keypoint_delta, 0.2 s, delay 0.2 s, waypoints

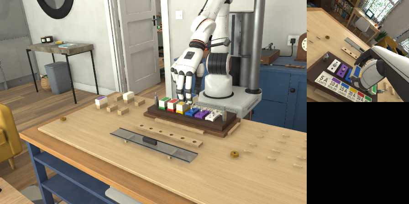R 129 393 1010, -1 100 1, -62 0 -79, 48, tips 22 31 177, 34 100 178, 9 101 177, -15 61 79, -31 60 72. Base. Camera 1358, -3 37 93, 100 7 0

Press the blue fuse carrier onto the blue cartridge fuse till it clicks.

R500510500492501487510501510t503532492i498483496m499485495r500500500l501499501 B500500500
